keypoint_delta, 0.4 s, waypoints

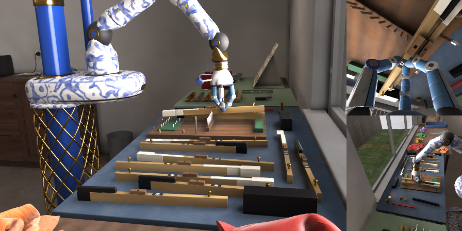R 182 296 1354, 5 100 -3, 25 2 97, 6, tips 0 -15 145, 5 7 142, -5 7 142. Base. Camera 1137, -1 23 97, 100 5 0

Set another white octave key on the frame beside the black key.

R501511500497500492501500507t500524486i479484482m521484482 B500500500
